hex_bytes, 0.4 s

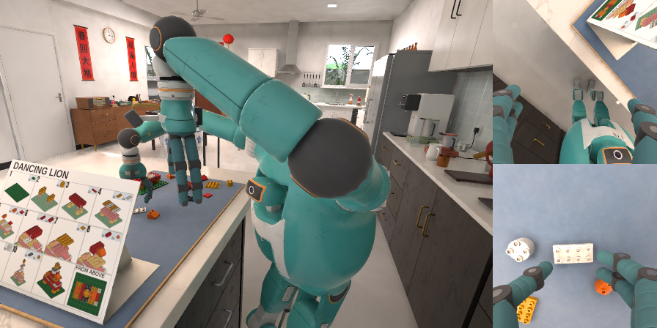R -398 440 877, 0 100 1, 93 -1 38, 54, tips 0 -36 145, 12 35 146, -12 34 146. L -116 180 445, 0 100 0, -44 0 90, 126, tips 0 75 145, 12 -74 147, -12 -74 147. Base. Camera 502, 1 31 95, 100 -4 0

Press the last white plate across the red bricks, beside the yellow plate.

7F67EE9388027FF81B9CE8008327FF8007C87FF8007D37FF800800800800800800000800800800800800800800800800800800800
